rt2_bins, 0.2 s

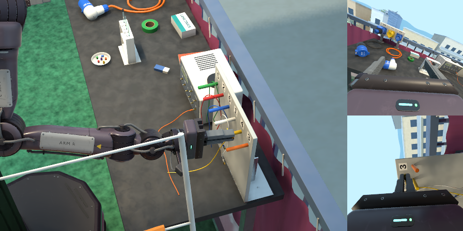R 461 -601 1099, 91 -41 -5, -5 2 -100, 5. L 378 396 997, 96 -26 -7, -23 -93 29, 110. Base. Camera -139 -1261 2186, 36 55 -75, 83 -56 -2

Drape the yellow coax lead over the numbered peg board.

0 141 122 118 128 128 128 255 128 128 128 128 128 128 0 128 128 128
